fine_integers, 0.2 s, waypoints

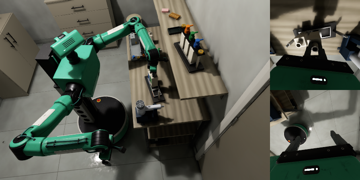R 403 -565 330, 0 0 -100, 0 -100 0, 110. L 594 80 201, 1 0 -100, 0 -100 0, 23. Base. Camera 650 -773 1250, -15 55 -82, 99 11 -10
40327,-56515,33035,-31394,3,30,11000,59387,7986,20053,-31410,30,-141,2328,0,0,0

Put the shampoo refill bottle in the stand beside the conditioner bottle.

40308,-56506,33046,-31405,3,13,11000,59372,8014,20253,-31410,27,-141,1738,-6,16,-2
